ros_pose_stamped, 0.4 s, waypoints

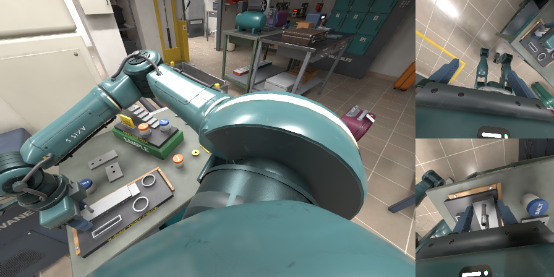R 432 -76 36, 1 -2 -100, 90 -43 1, 56. L 307 173 296, 0 0 -100, 0 -100 0, 110. Base. Head -65 43. Camera 64 -75 470, 30 -66 -69, -91 -42 0
right_pose: {position: {x: 0.4321, y: -0.0758, z: 0.0360}, orientation: {x: 0.847, y: 0.532, z: -0.002, w: 0.010}}
right_gripper: {position: 0.0555}
left_pose: {position: {x: 0.3069, y: 0.1734, z: 0.2961}, orientation: {x: -1.000, y: -0.001, z: 0.000, w: 0.000}}
left_gripper: {position: 0.1100}
base: {forward: 0.0000, left: 0.0000, turn_left: 0.000}
head: {pan: -1.140, tilt: 0.757}

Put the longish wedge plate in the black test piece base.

right_pose: {position: {x: 0.4148, y: -0.1131, z: 0.0791}, orientation: {x: 0.920, y: 0.392, z: -0.001, w: 0.008}}
right_gripper: {position: 0.0578}
base: {forward: 0.0001, left: 0.0000, turn_left: 0.000}
